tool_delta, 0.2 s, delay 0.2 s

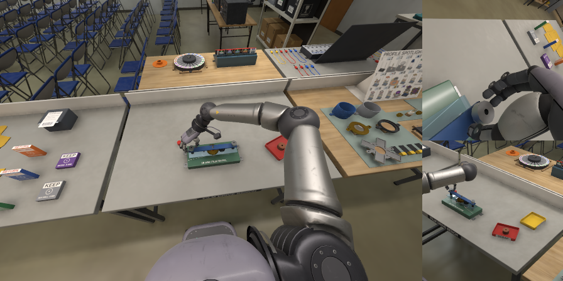R -91 548 342, 0 100 0, -91 0 -41, 33, tips 12 16 105, 20 62 105, 5 62 105, -8 34 55. Base. Head -8 55. Camera 1452, 0 82 57, 100 0 0

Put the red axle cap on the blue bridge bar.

R500500495500500433499t500500500i500499500m500500500r500500500 E500499
